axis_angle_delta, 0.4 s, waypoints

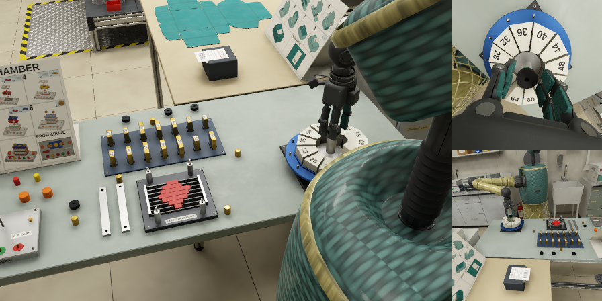R 558 -370 139, -1 0 -100, 34 -94 0, 51. Base. Camera -159 391 899, 66 -39 -64, -51 -86 -1

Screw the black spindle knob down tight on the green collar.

position: 0.0 0.0 0.0; rotation: 0.02 0.01 1.00 3.3; gripper: 2.6
base: 0.0 0.0 0.0
